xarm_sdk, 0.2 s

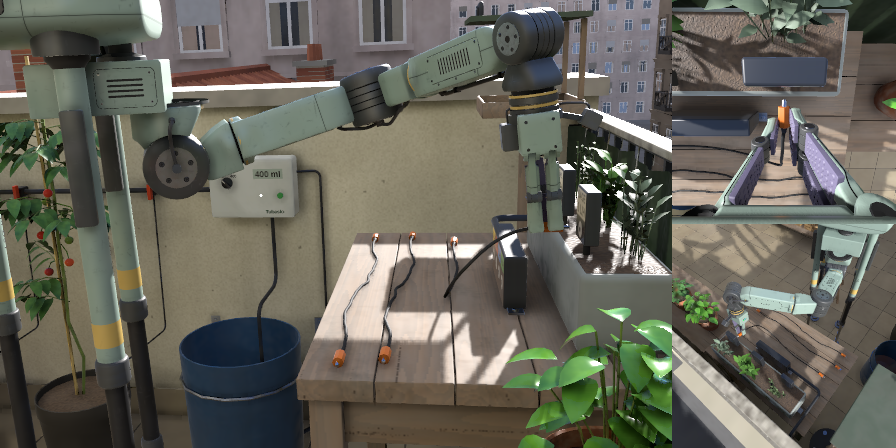R 742 -335 165, 11 -4 -99, -30 -95 0, 13. Base. Camera 315 -1188 401, 15 96 -25, 99 -17 -4
arm.set_servo_cartesian([742.2, -334.6, 165.1, 179.8, -6.7, -17.6])
arm.set_gripper_position(94)
base.move(0.0, 0.0, 0.0)

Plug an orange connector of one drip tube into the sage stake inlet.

arm.set_servo_cartesian([754.4, -339.2, 164.1, 180.1, -6.0, -17.6])
arm.set_gripper_position(3)
base.move(-0.3, 0.0, 0.0)
